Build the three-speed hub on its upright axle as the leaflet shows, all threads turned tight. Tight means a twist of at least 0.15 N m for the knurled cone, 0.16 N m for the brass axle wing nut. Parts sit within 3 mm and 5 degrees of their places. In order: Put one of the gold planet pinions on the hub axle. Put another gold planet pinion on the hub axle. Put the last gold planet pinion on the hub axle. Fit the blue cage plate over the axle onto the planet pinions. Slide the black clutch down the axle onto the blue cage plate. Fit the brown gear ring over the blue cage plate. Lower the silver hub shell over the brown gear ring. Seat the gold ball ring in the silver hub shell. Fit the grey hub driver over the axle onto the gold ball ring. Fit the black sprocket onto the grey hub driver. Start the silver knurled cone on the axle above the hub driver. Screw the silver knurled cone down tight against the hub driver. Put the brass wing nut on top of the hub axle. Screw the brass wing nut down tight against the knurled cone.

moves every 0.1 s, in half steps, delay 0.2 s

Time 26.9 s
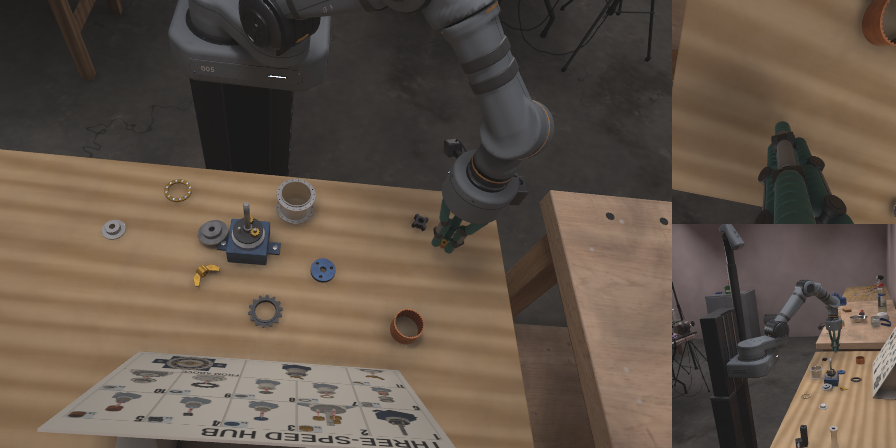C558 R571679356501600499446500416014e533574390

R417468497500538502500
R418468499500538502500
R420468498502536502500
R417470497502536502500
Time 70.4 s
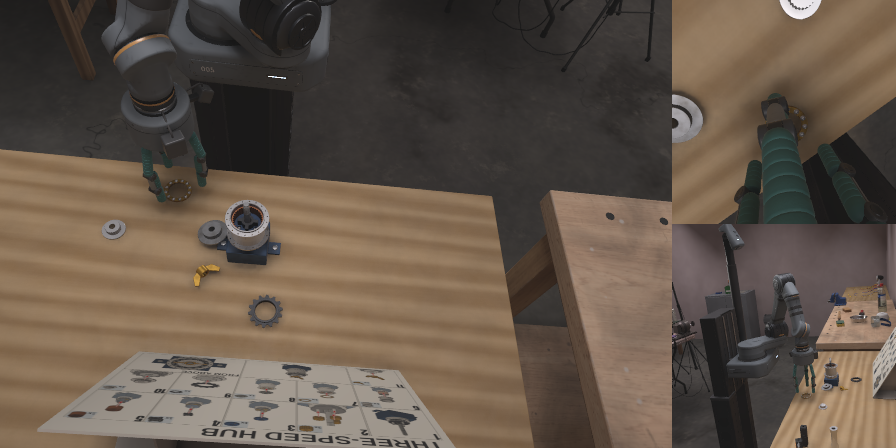C558 R450686383500600500400500498074e471560402

R496530502e485524493
R498524500500500500493e494520496
R500516500e496512496
R500508500e498506498
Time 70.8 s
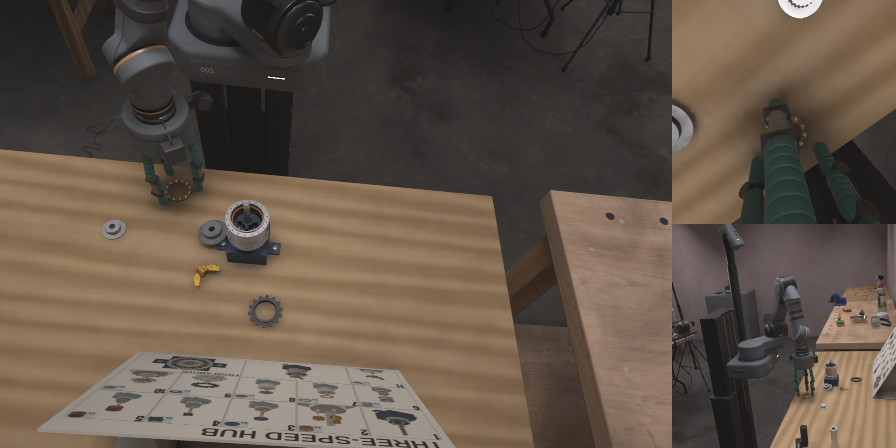C558 R450692383500600500400500498062e467564400

R498504500
hold
hold
R500500500500500500485
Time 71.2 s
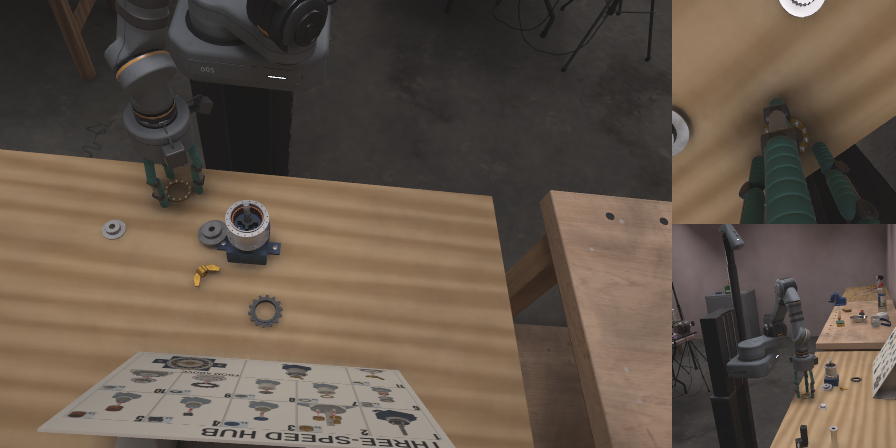C558 R449693383500600500400500498062e467565400

hold
hold
hold
hold
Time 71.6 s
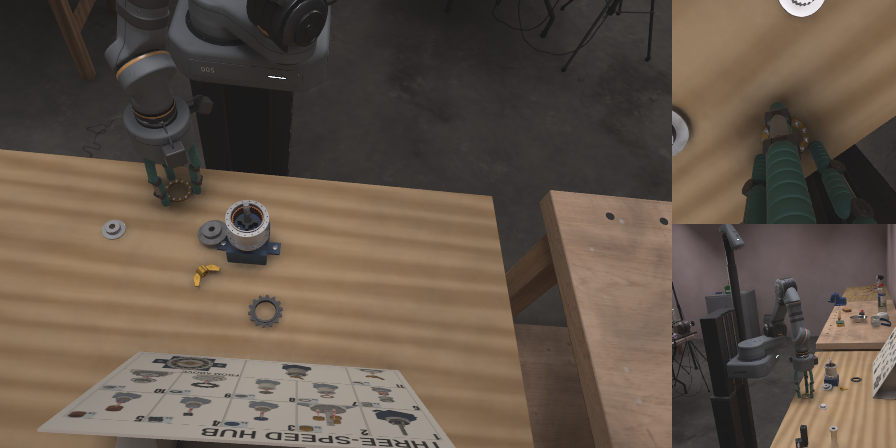C558 R449693383500600500400500498050e467565400

hold
R500478500
R502454498e535480531
R513432489500494500500
R528420480500488500500
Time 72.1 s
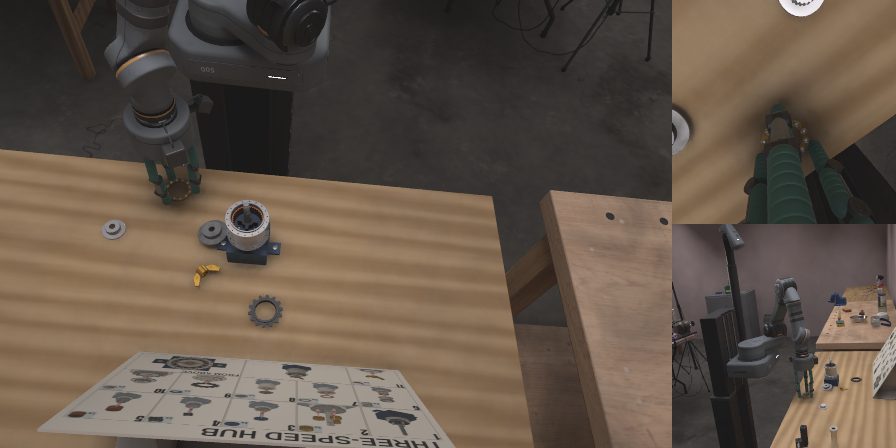C558 R449690383500600500400500498050e470563403

R542418469500482500500
R549420462502480500500
R553422460502478500500
R555424458500478500500
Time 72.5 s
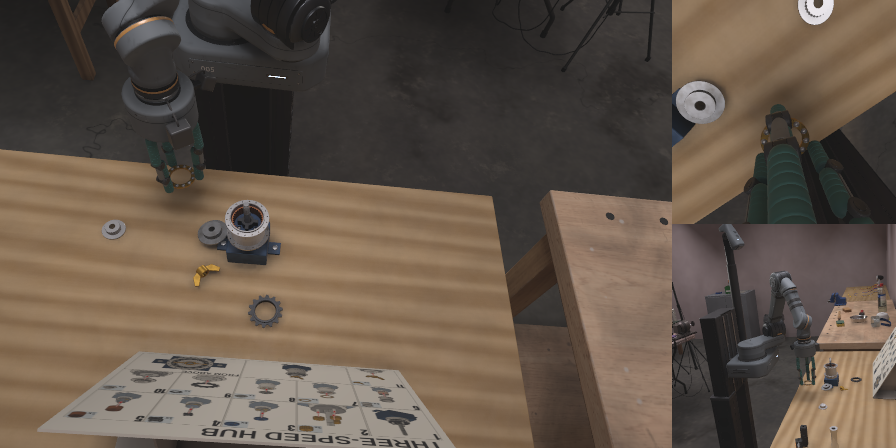C558 R455675379500600500400500490050e481557409

R558430453500478498500
R564438449500478498500
R570452444500478498500
R574466442500480500500
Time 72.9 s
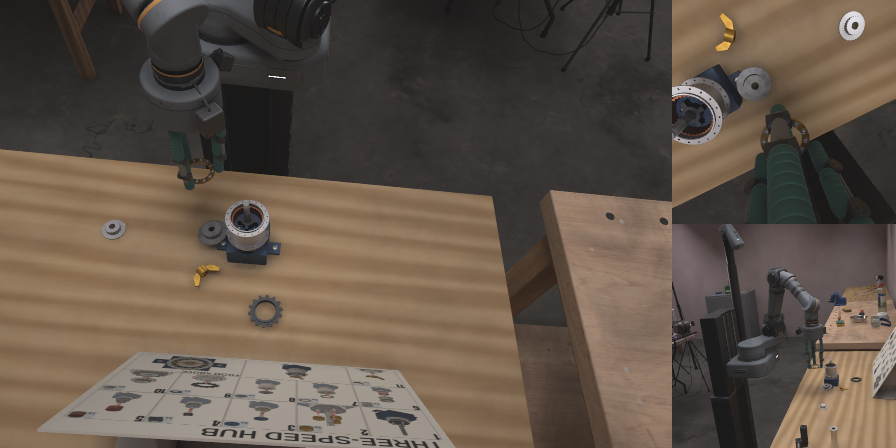C558 R468657369500600500404500473050e492554415

R570488444500484500500
R558508453500486498500
R536536471
R515556489
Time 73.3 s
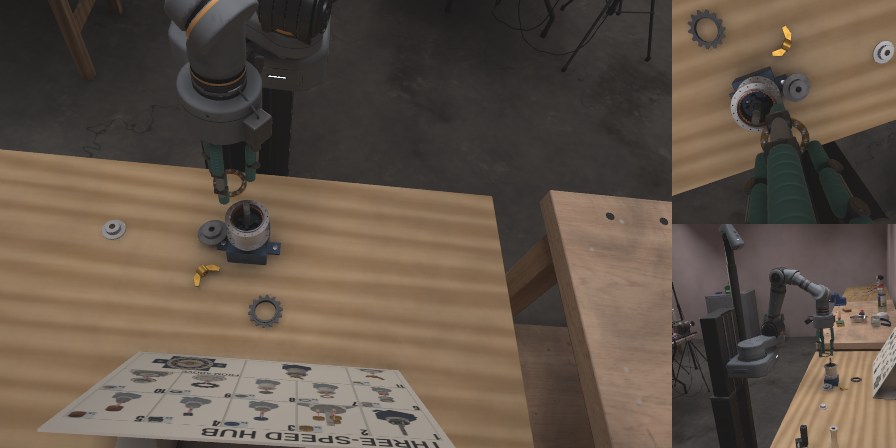C558 R483652358499600501408499460050e496555409

R506556498
R502544500
R500526500
R500514500498498500500
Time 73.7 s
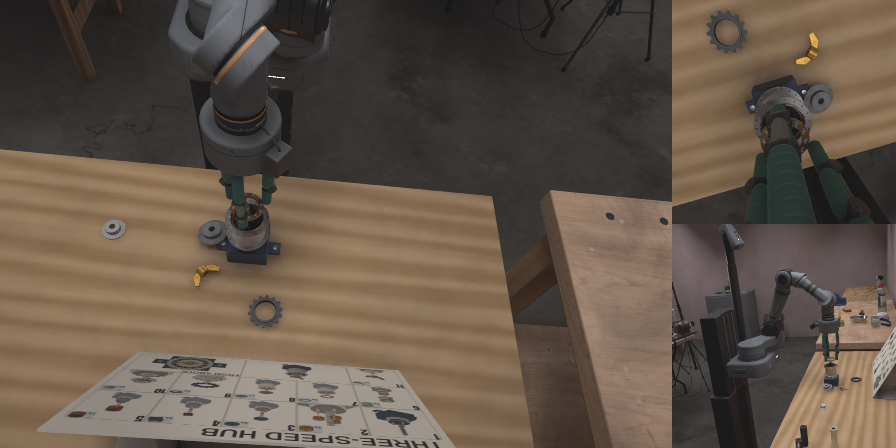C558 R487662355500600501409500458050e496558404

hold
hold
hold
R498506502
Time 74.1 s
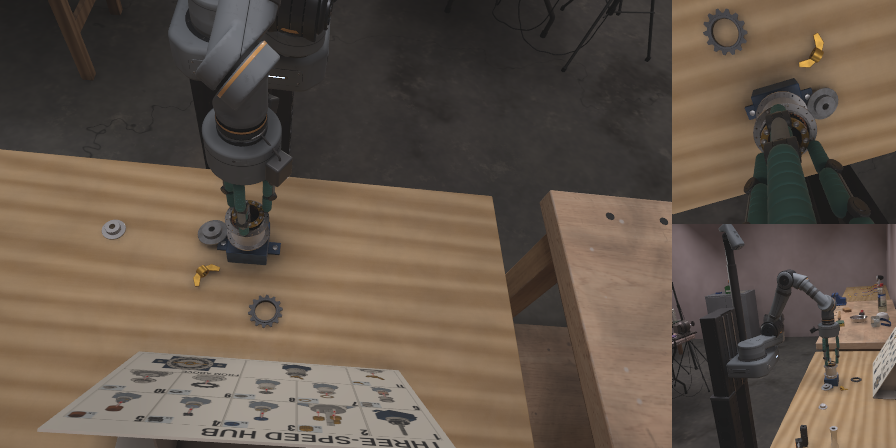C558 R487665355500600500410500457050e496558403

R498514502
R498514502
R500508500
hold
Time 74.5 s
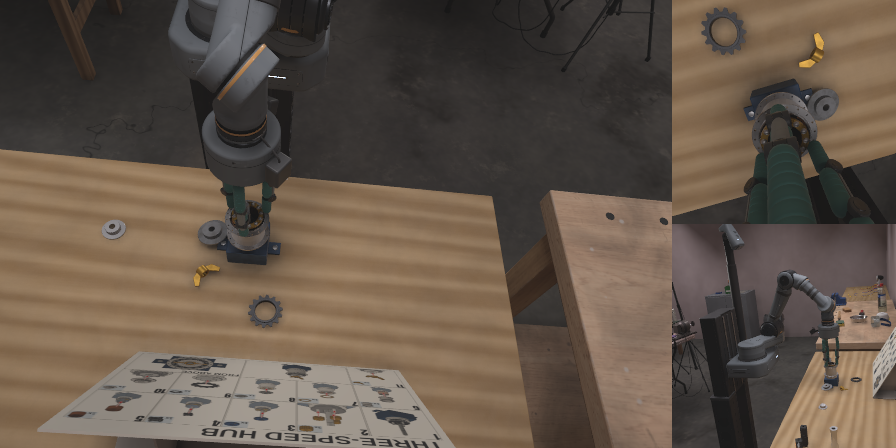C558 R486667355500600500410500457050e496559403

R500502500
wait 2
R500502500500502500512
hold
R500502500500500500500
hold
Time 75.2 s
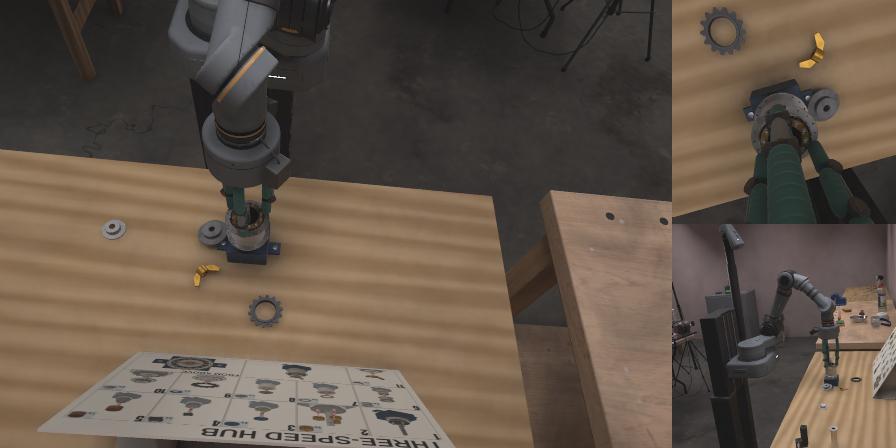C558 R486667355500600500409500458050e496559403

hold
hold
R500488500
R500466500
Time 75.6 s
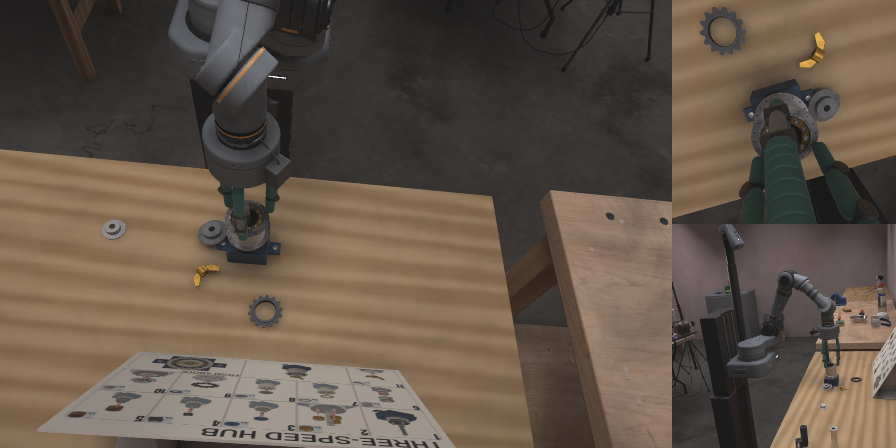C558 R486667355500600500409500458062e495559402

R496442502500498500500
R491426507500494500500
R475434514500486500497
R458462525500474500500
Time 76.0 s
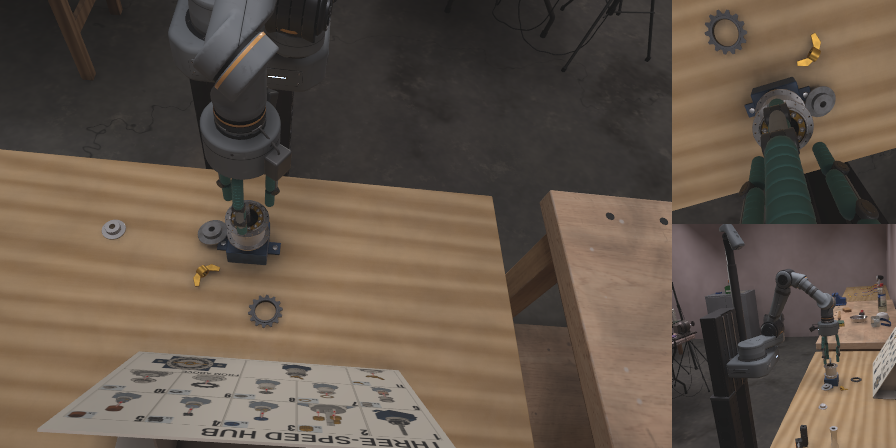C558 R486658356500600499410500457062e496556408

R446500530496468500496
R444532533492468501500
R452560528486470501500
R459584519480476500500e484508501
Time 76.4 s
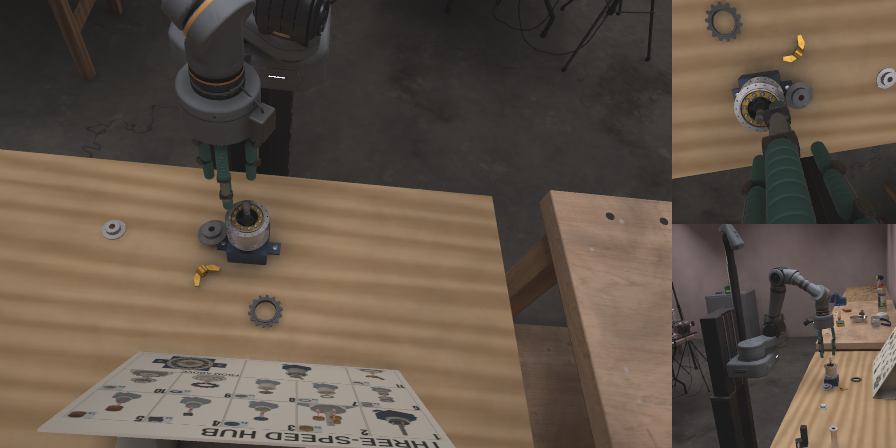C558 R477653361500600496420498440058e493554414

R471594508484482495500e468518472
R482598499493486489500
R489586487501490484500
R495566484505494484500
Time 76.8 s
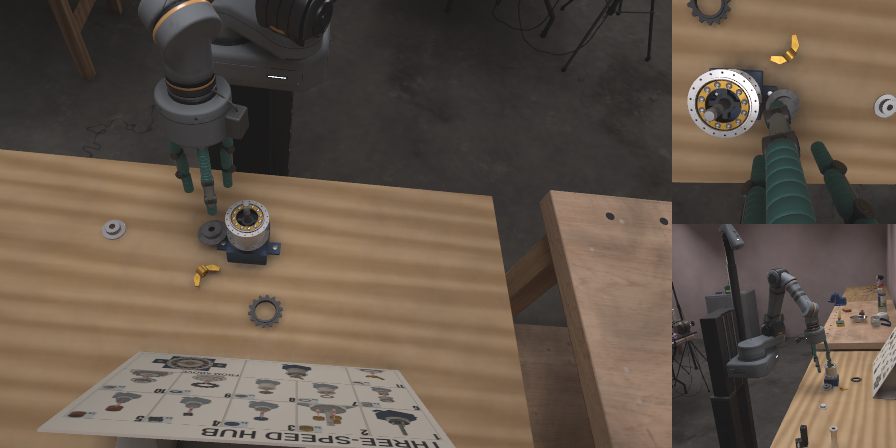C558 R470668364503599486430492429058e489555412

R501538488505496488500
R504518494
R502508496500500498500
hold
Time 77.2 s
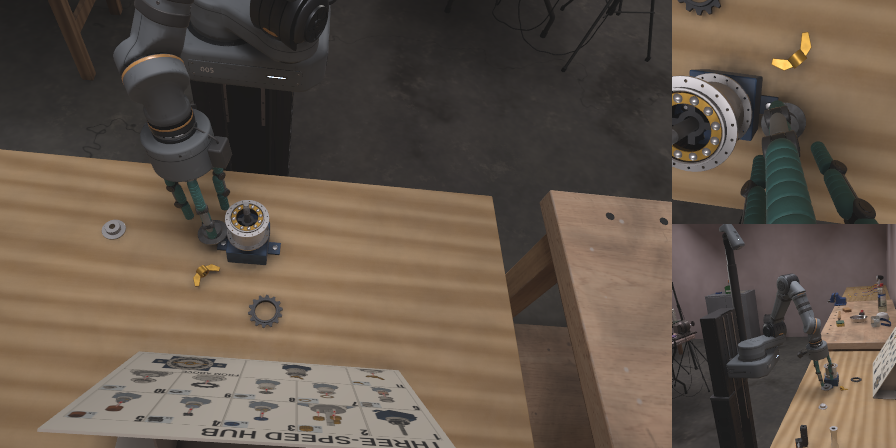C558 R468683362516598489434502425058e476563397

hold
hold
R500514498500500500489
R500526496502500502487
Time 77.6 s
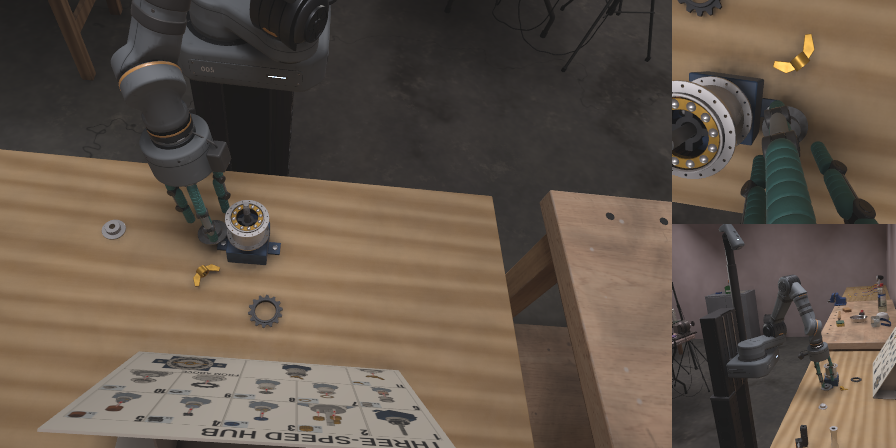C558 R468684361516598489434502425058e476563397

R502528496
R504520498
R502512500
R500506500
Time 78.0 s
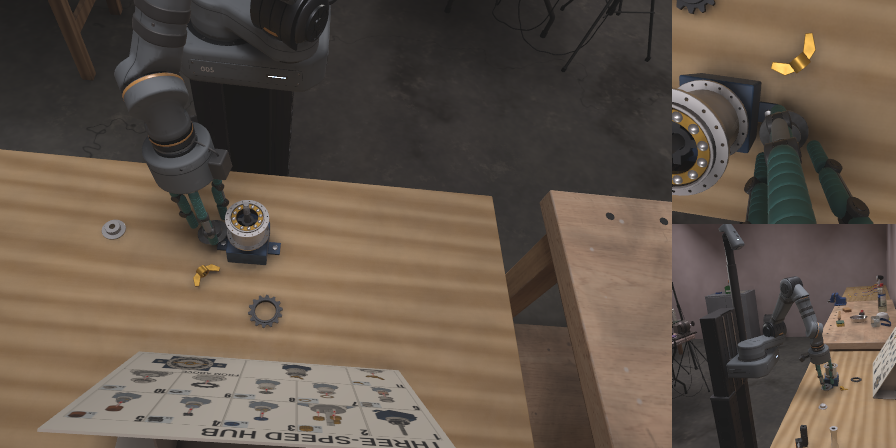C558 R469689361515598490434503425045e475566394

hold
hold
R502500500498500500485
hold
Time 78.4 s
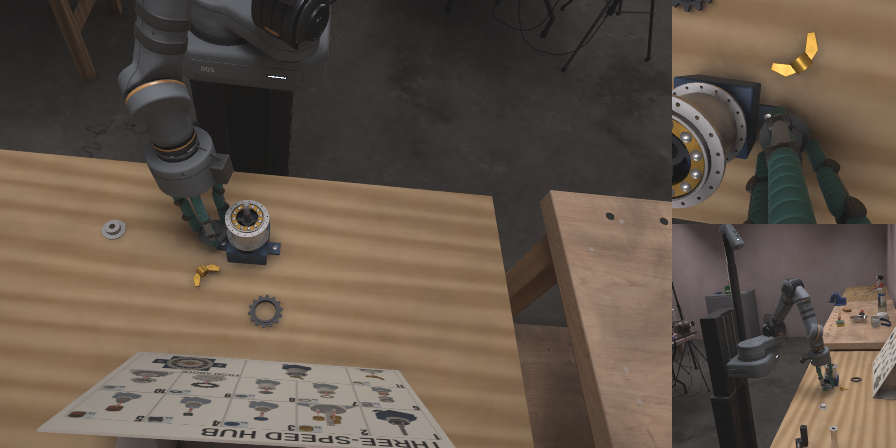C558 R469690361515598490434502425045e474567393

hold
hold
hold
hold
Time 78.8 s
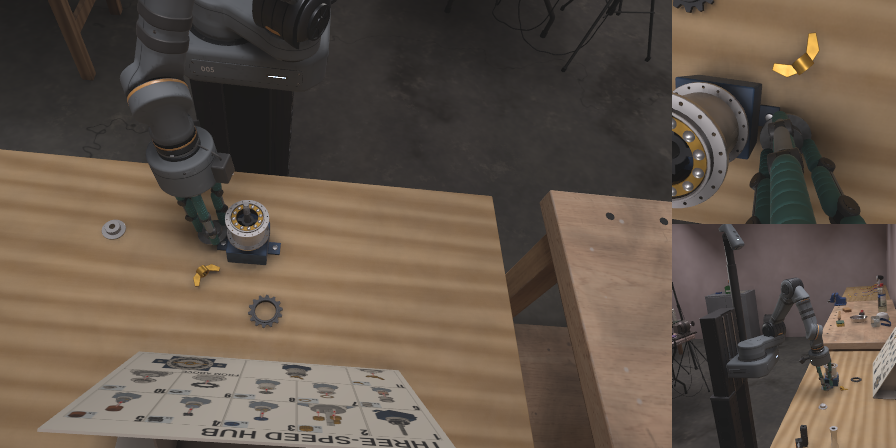C558 R469690361515598489434502425033e474567394

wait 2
R498476500502498502500
R496448500502496502500
R494418502500494502500
R492398503500492502500
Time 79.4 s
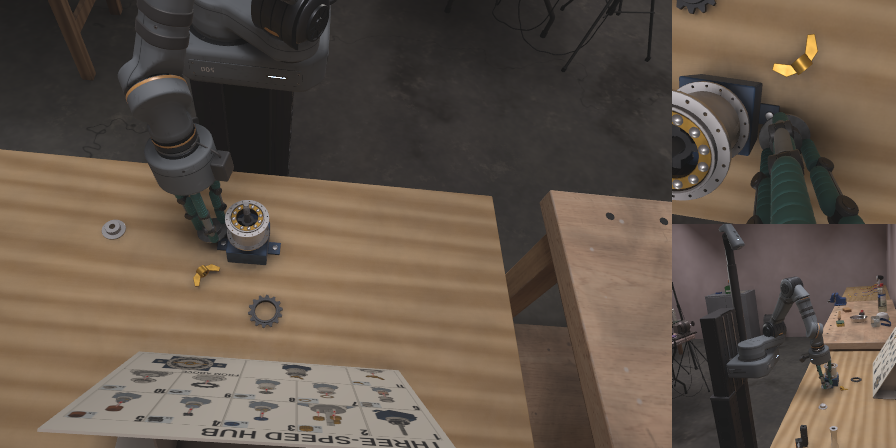C558 R469687360515598490434502425033e475566394

R492388503502492502500
R496388500502490502500
R510398495502482506500
R527416492505474508500
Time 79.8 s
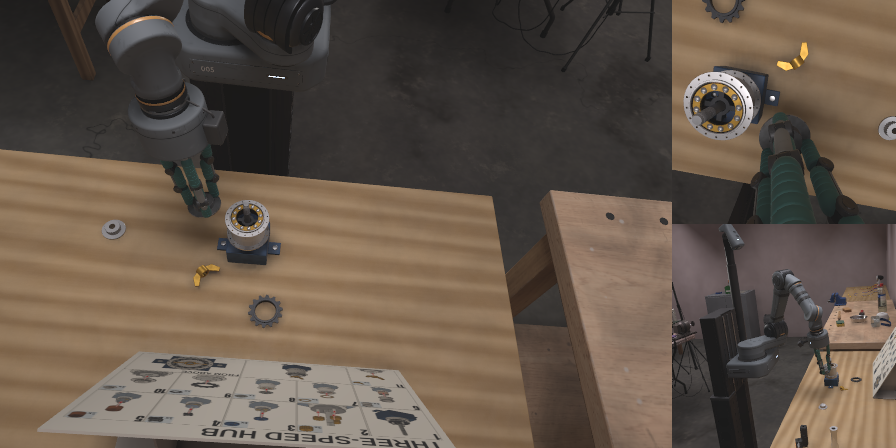C558 R467665361513599491439501421033e482557405

R545444486505468510500
R555472482505464512500
R561490481505464512500
R561500481505466512500
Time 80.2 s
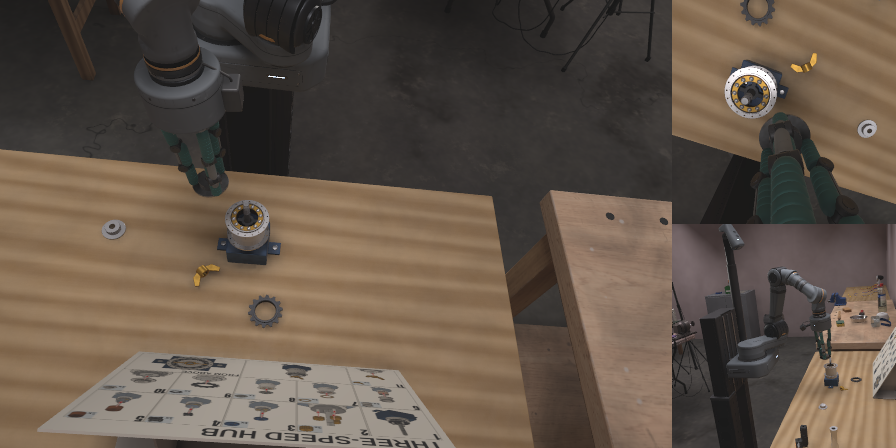C558 R474649359508600495455499411033e489553412

R549512484503472508500
R533522487502480506500
R516520495500488502500
R506512498
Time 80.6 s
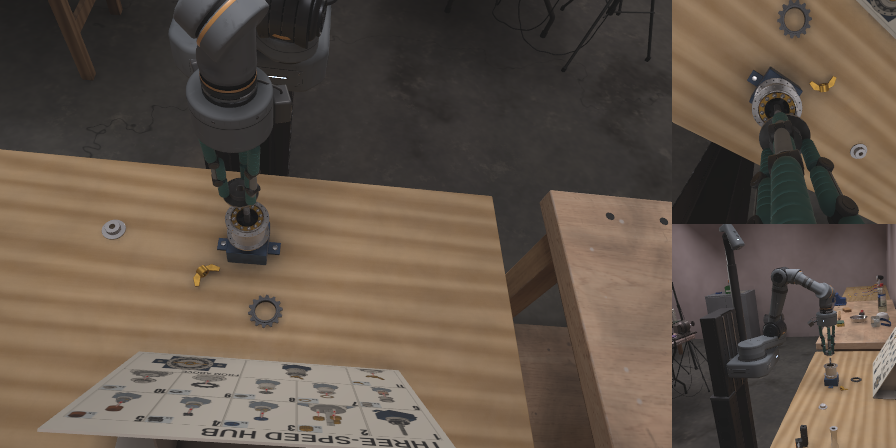C558 R486651355500600500478500402033e495555409

hold
hold
R500500500
hold
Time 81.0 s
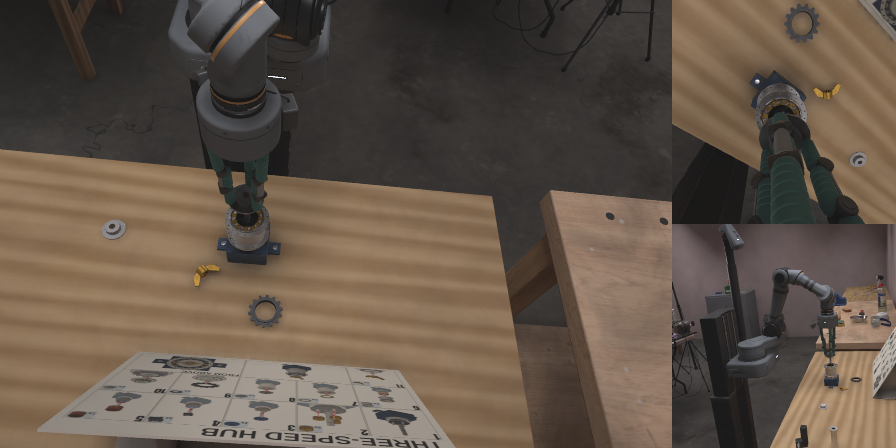C558 R487653355500600500480500402033e495555409

hold
R500506500
R500514500
R500524500
R500532500
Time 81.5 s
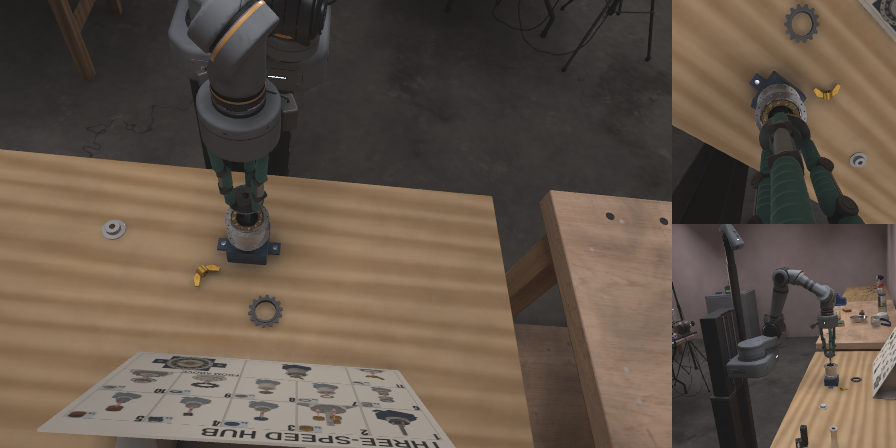C558 R487653355500600500480500402033e495555408

R500538502
R500542502
R502532500
R500520500
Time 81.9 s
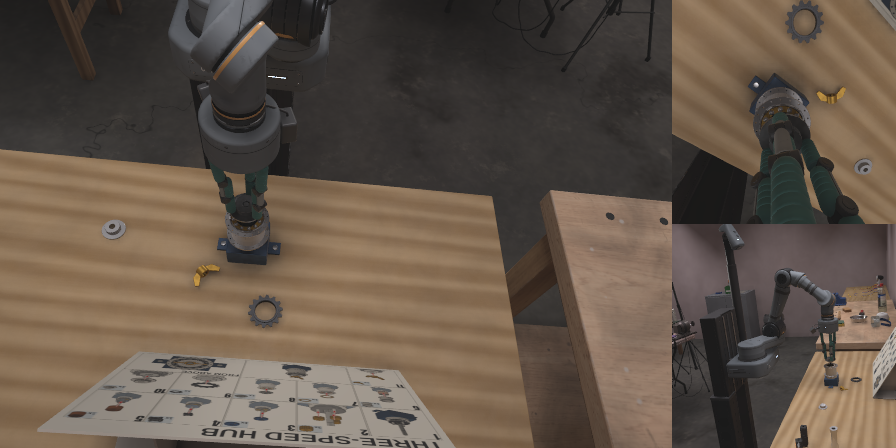C558 R486661355500600500480500402033e495557404

R500512500
R500508500
R500504500
hold
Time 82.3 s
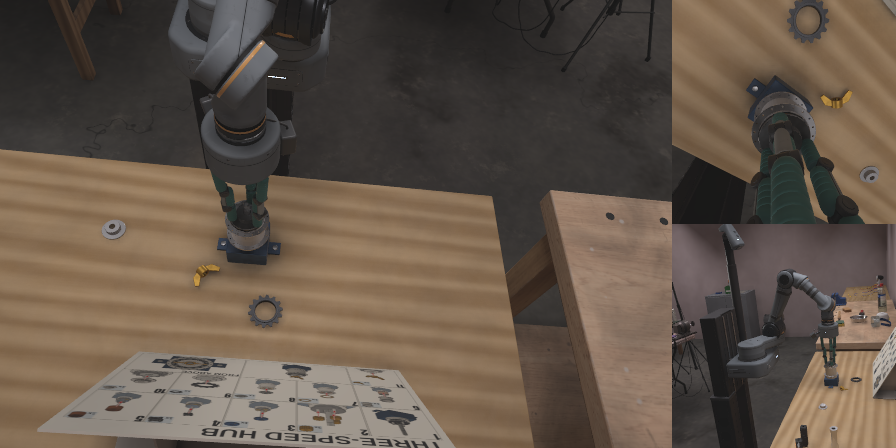C558 R487666355500600500480500402033e495558403

hold
R500502500500500500511
hold
hold
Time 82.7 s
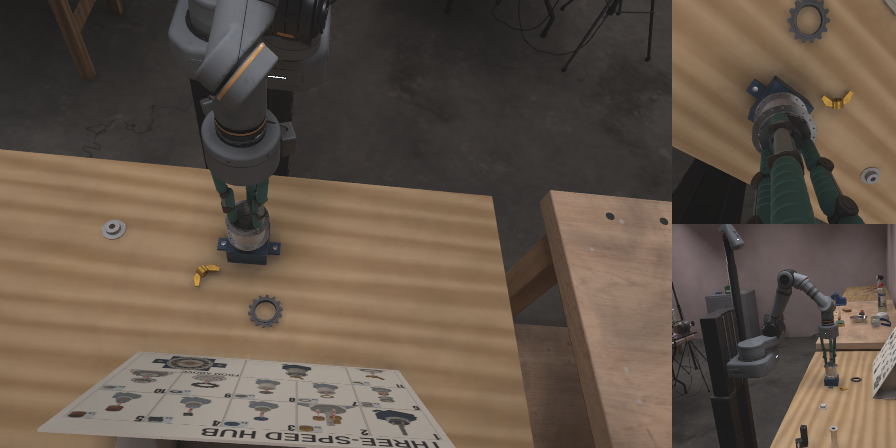C558 R486666355500600500480500402033e495558402

hold
hold
hold
R500486500
R500462500
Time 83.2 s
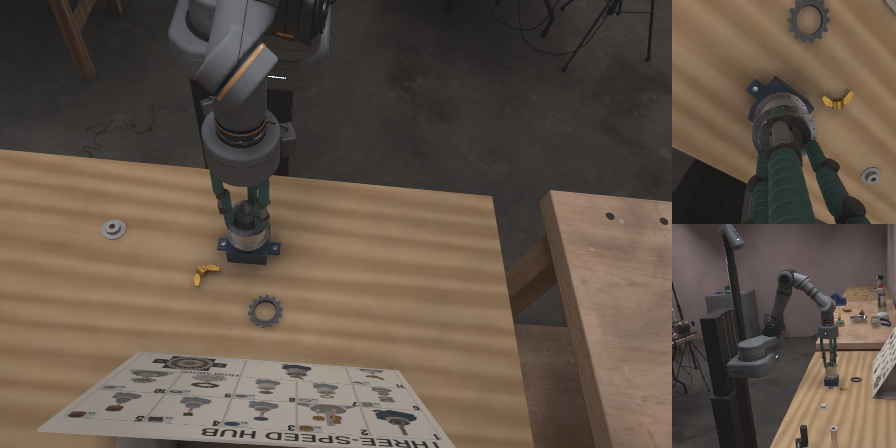C558 R487666355500600500480500402044e495558402

R502442494498504498503
R505430484492510497500
R510442471486516495508
R515468459479522492500
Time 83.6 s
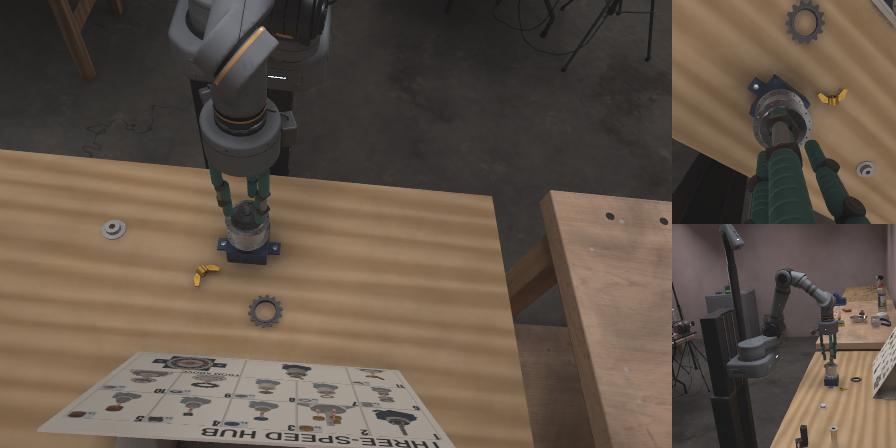C558 R487657354501600498478498403047e495555408

R516490451477526490509
R518504448477528490500e511506507
R518520444479530492512
R519540442487532493500
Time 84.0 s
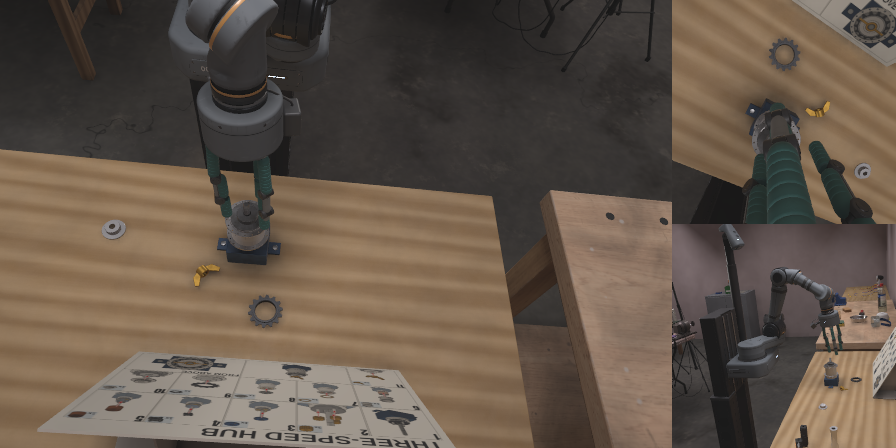C558 R490651345505598483462486409059e496555411

R519564442500530494514
R518588444512526497500
R514598453520522500508
R513604459524518502500
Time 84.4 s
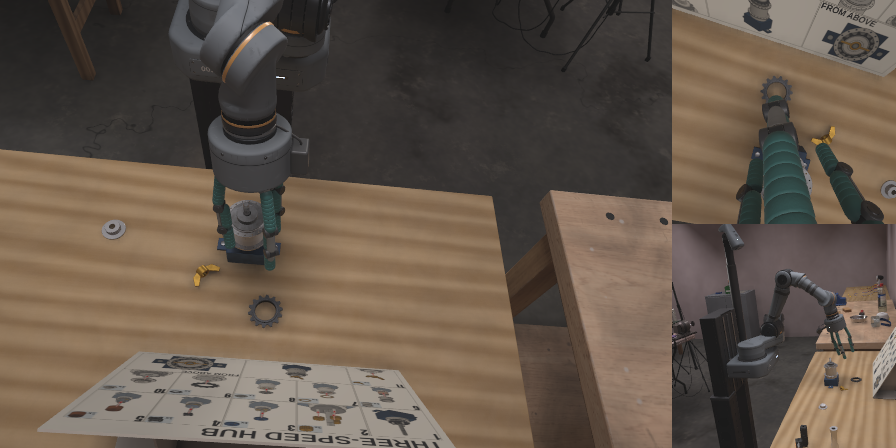C558 R493659335505597476444483419072e497558403

R509592467524512504500
R506572477520508504500
R503544486512504503500
R502522494506502502500
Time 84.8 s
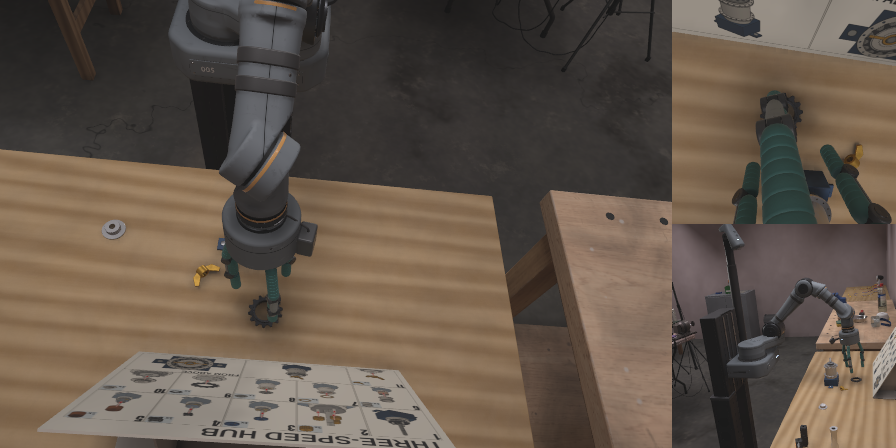C558 R496681325501600495433497426080e497575376

R500510498
hold
hold
hold
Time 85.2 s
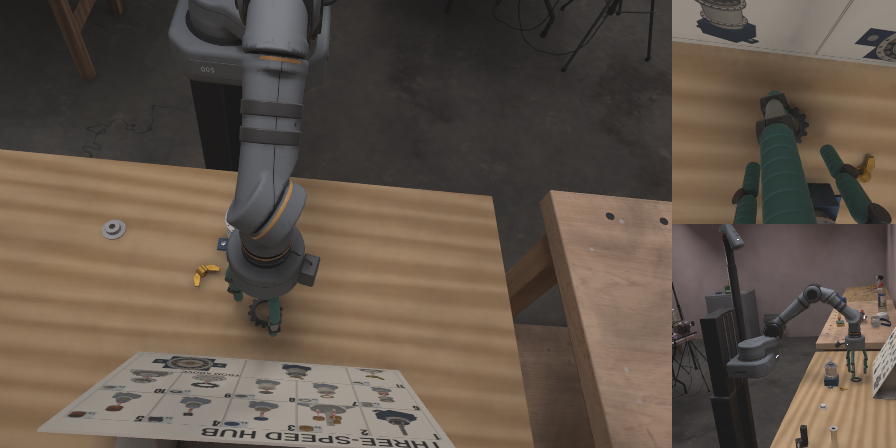C558 R497686324500600500431500427080e497578372

R500516502500500500493
R500530502500500500490
R500534502
R500526500500500500496
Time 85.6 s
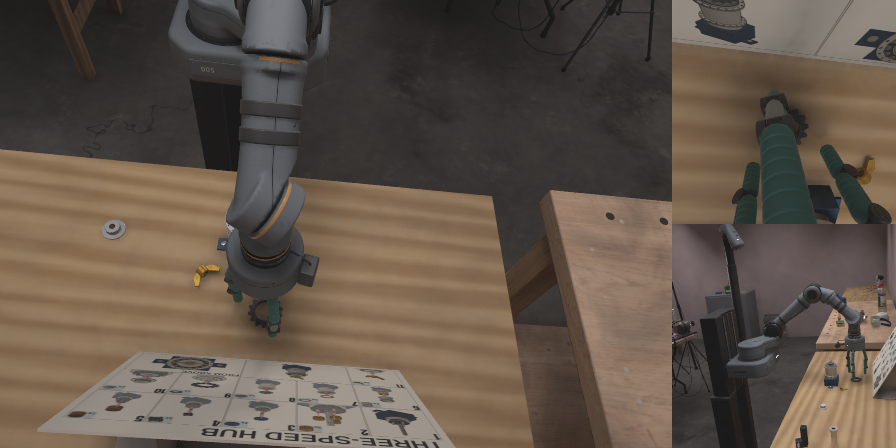C558 R496687324500600500432500427079e497579372

R500518500
R500508498
hold
hold
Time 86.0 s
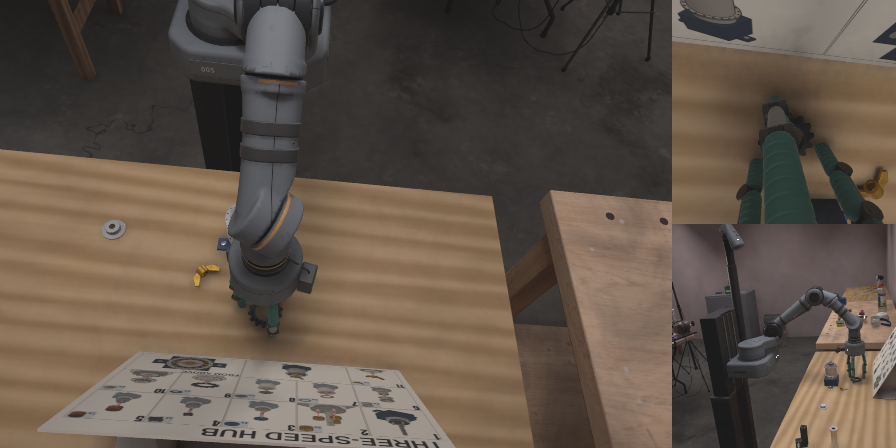C558 R496693324500600500431500427069e497582370

R500500500500500500485
hold
hold
hold
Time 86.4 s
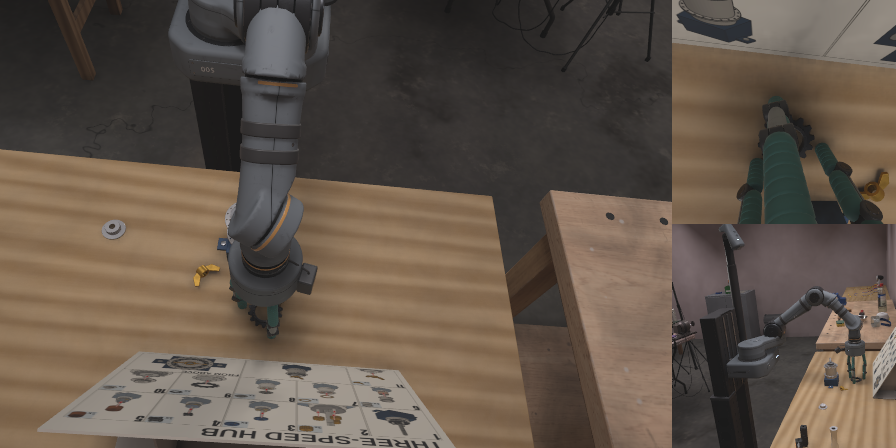C558 R496694324500600500431500427062e497582370

hold
hold
R500480502
R498456502
R497430508500494500500
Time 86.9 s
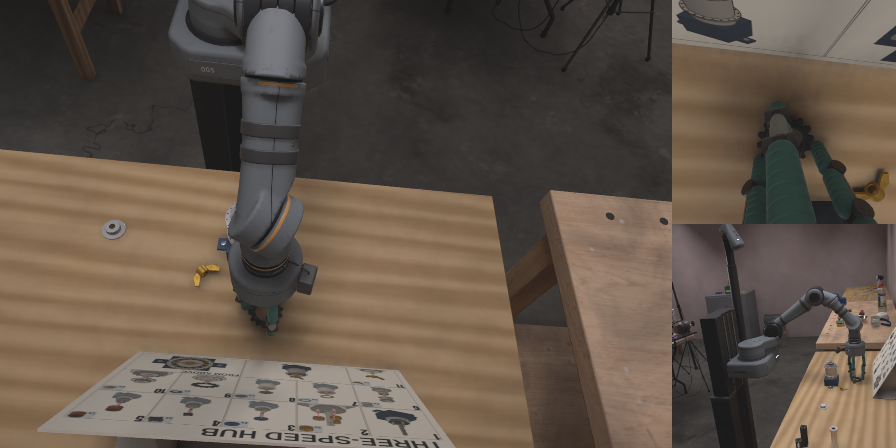C558 R496693324500600500431500427056e497581370

R493412519500488500500
R492404529500482500500
R489406537502478500500e498452556
R487410541502476500500
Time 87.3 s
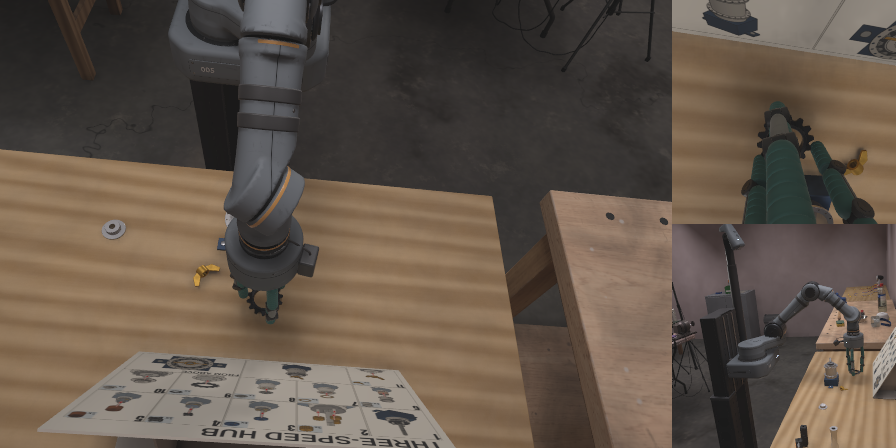C558 R496680326500600499435499424056e497574376

R486414547502474500500
R481428562502476500500
R476442574502476500500
R474464582502480502500
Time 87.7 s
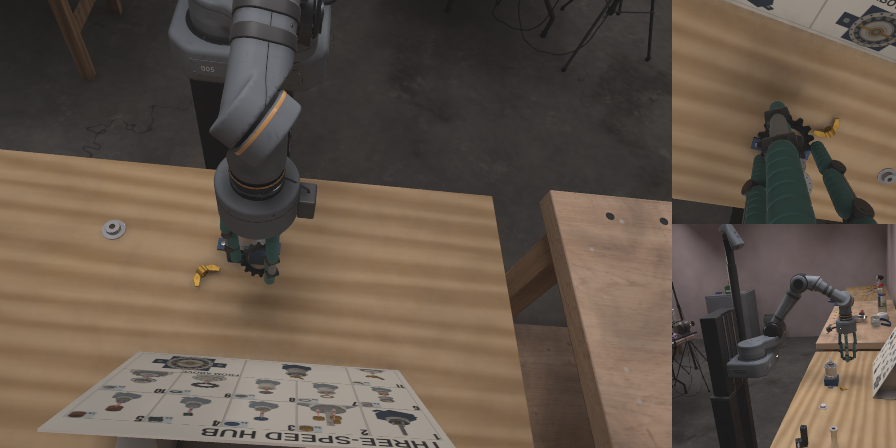C558 R493660335500600499449499414056e496563389

R474488580502484502500
R483518558504490500500
R491540533504494500500
R495548512
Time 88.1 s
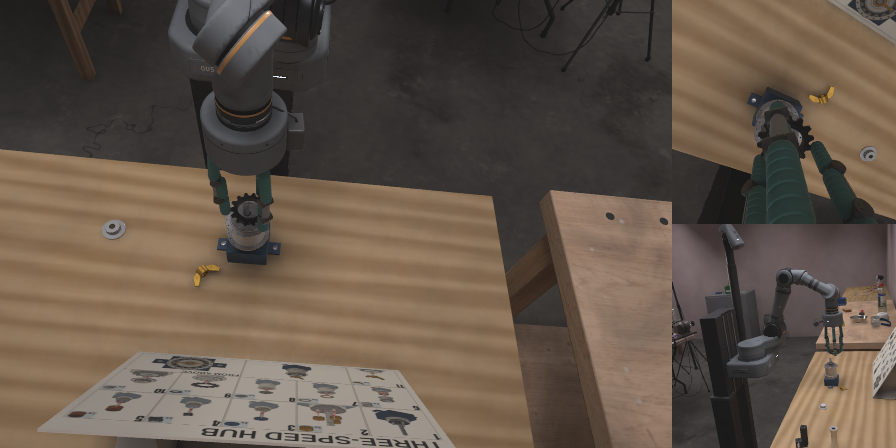C558 R488652351500600498462499408056e495555406

R498540504
R500524502
R500512502
hold
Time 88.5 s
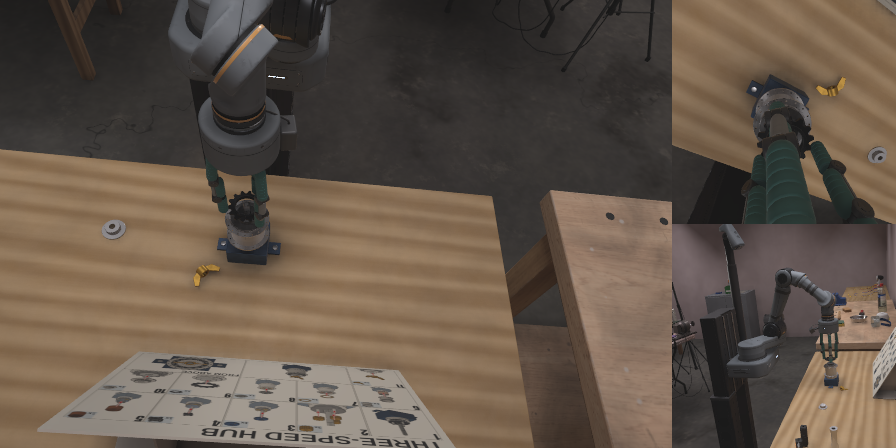C558 R487661355500600500465500407056e494556405

hold
R500500498
hold
hold
R500506500
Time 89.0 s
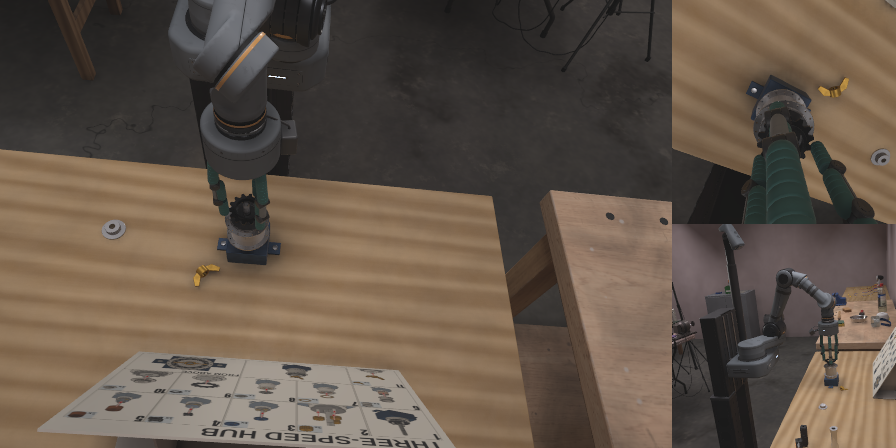C558 R487662355500600500464500407056e494556404

R498512502498498500500
R500514502
R500512502
R500510500
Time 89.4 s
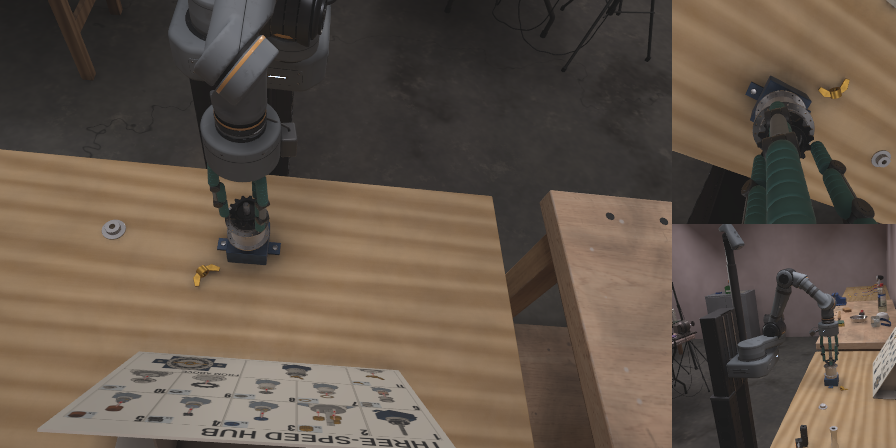C558 R486664355500600499465499406056e494557403

R500508500
hold
hold
hold
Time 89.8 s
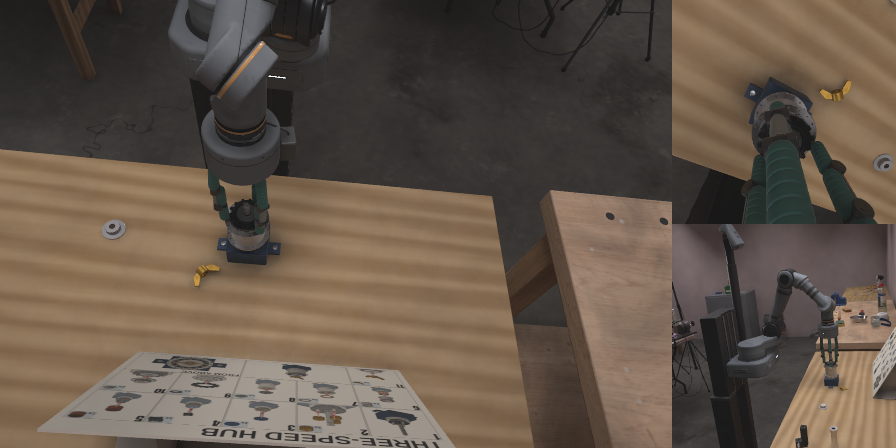C558 R486666355500600499465499406056e494557403

R500500500500500500512
hold
hold
hold
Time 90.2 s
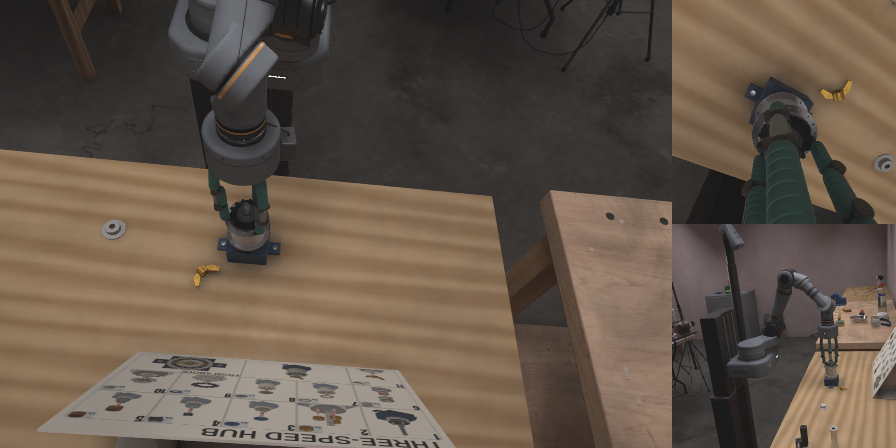C558 R487666355500600499465499406060e494557403

hold
hold
R500486500
R500464500
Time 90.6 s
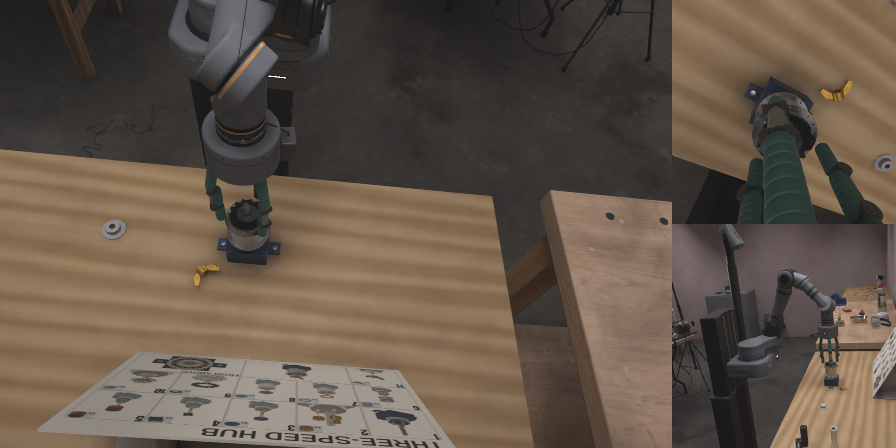C558 R487666355500600499465499406068e494557403

R494444500
R482434501500498500500
R458446505500496500496
R429476510498494500500
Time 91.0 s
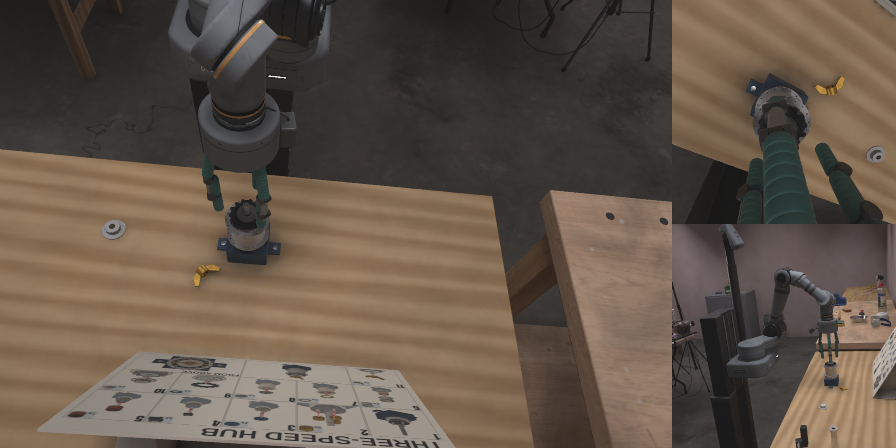C558 R486657356500600499465499406068e494555406

R405500514498494500493
R395510516498492502500
R393516517498492502496
R395522516498492502500
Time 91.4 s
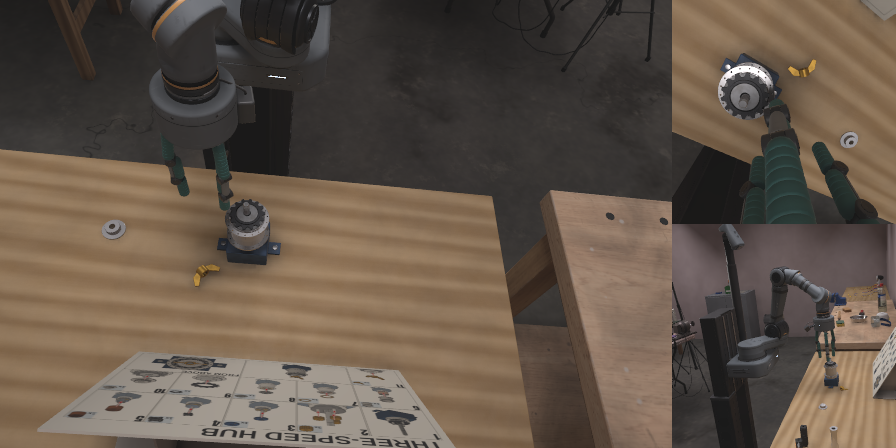C558 R470653358500600497469497405060e490553410

R397532516498494502496e452510474
R403546516500494502500
R411558513502494502496
R413566511502494502500
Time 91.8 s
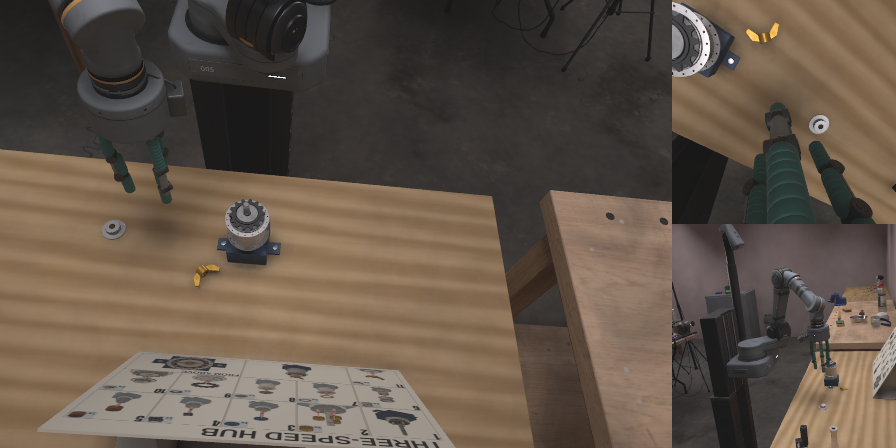C558 R447659361500600496475496403053e479554406

R422574504502496500500
R439582495504496500500
R463578485
R480562481502498502500
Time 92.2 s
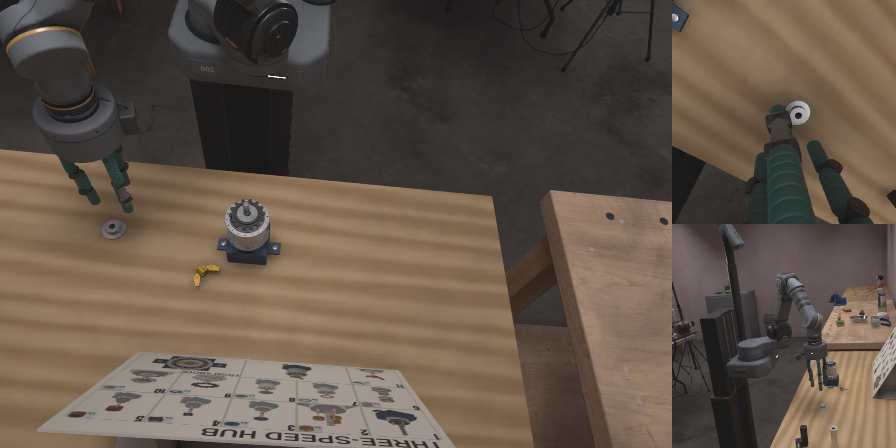C558 R428676363501600499479499402050e459561393

R493540487502498502497
R499520492500500502497
R500510496
hold
